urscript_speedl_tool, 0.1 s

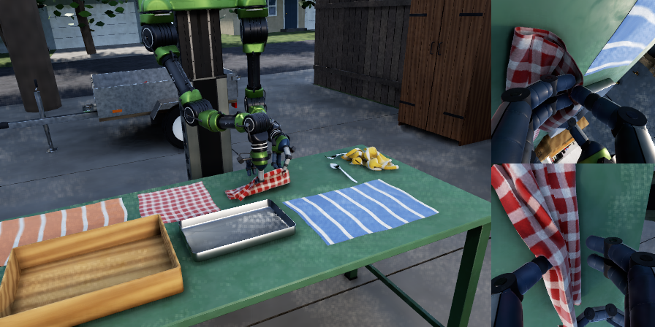R 4 612 1321, -18 88 43, -34 -47 82, 28, tips 0 -23 145, 12 22 146, -12 23 146. L 121 605 1361, 1 67 -74, 58 -61 -54, 0, tips 0 6 142, 12 -6 144, -12 -6 144. Base. Camera 673, -2 39 92, 100 5 0

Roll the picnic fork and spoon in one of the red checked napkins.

speedl(in_tool([0.018, -0.003, -0.001, 0.00, 0.00, 0.00]), a=5) # right
rq_move(205) # right
set_thumb([0.000, -0.070, 0.013]) # right
set_index([0.000, 0.033, 0.010]) # right
set_middle([0.000, 0.044, 0.009]) # right
speedl(in_tool([0.000, 0.000, 0.000, 0.00, 0.00, 0.00]), a=5) # left
rq_move(255) # left
set_thumb([0.000, 0.000, 0.000]) # left
set_index([0.000, 0.000, 0.000]) # left
set_middle([0.000, 0.000, 0.000]) # left
set_base([0.000, 0.000, 0.00])
